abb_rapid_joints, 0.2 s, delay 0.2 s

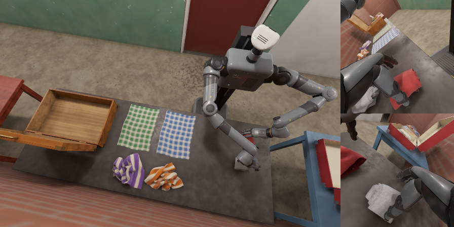R joints 74 16 -68 62 96 -54 -37, 611 141 849, 0 1 -100, 5 100 1, 96, tips 17 -13 122, 29 106 123, 6 107 125, -18 107 121. L joints 30 86 -47 134 102 -49 -45, 398 173 846, -1 0 -100, -2 100 0, 96, tips 17 13 122, 29 -106 123, 6 -107 125, -18 -107 121. Torso joints 614. Base. Camera 823 -406 1999, -39 -4 -92, -16 99 3
T_ROB_R: MoveAbsJ [73.9,16.1,-68.3,61.6,96.0,-54.3,-37.0], vmax, fine, tool0;
T_ROB_R: g_MoveTo 96.0;
T_ROB_R: Set_thumb [16.6,-12.7,121.7];
T_ROB_R: Set_index [29.0,105.7,123.2];
T_ROB_R: Set_middle [5.6,107.3,124.6];
T_ROB_R: Set_ring [-18.0,106.8,121.3];
T_ROB_L: MoveAbsJ [30.3,85.7,-46.7,133.7,102.2,-49.3,-44.7], vmax, fine, tool0;
T_ROB_L: g_MoveTo 96.0;
T_ROB_L: Set_thumb [16.7,12.7,121.9];
T_ROB_L: Set_index [29.1,-106.2,123.1];
T_ROB_L: Set_middle [5.6,-107.0,124.6];
T_ROB_L: Set_ring [-17.9,-106.5,121.3];
Set_torso [613.7];
Set_base [0.0,0.0,0.0];

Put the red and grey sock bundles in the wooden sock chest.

T_ROB_R: MoveAbsJ [72.1,13.8,-69.8,57.5,96.8,-52.0,-40.7], vmax, fine, tool0;
T_ROB_R: Set_thumb [16.8,-12.8,121.6];
T_ROB_R: Set_index [29.4,105.9,123.2];
T_ROB_R: Set_middle [5.6,106.8,124.2];
T_ROB_R: Set_ring [-18.3,106.7,121.3];
T_ROB_L: MoveAbsJ [28.5,82.4,-49.8,131.2,97.7,-47.7,-45.8], vmax, fine, tool0;
T_ROB_L: Set_thumb [16.9,12.6,121.9];
T_ROB_L: Set_index [28.8,-105.5,123.3];
T_ROB_L: Set_middle [5.6,-107.2,124.6];
T_ROB_L: Set_ring [-17.7,-106.1,121.3];
Set_torso [614.6];
Set_base [-0.2,0.0,0.0];
